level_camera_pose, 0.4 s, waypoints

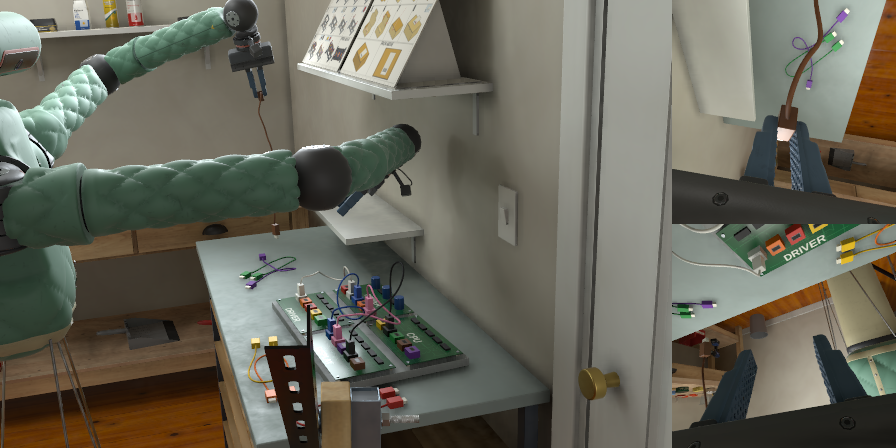R -8 470 1769, -71 71 -1, 1 0 -100, 51. L -213 215 2037, 13 96 23, -99 15 -7, 13. Base. Camera 745, -1 28 96, 100 5 0
R498617692429571499501500400051 L447554759513596523401515493013 B500500500

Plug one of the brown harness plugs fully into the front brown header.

R492617710430571501498500400051 L451533746515598511402516489000
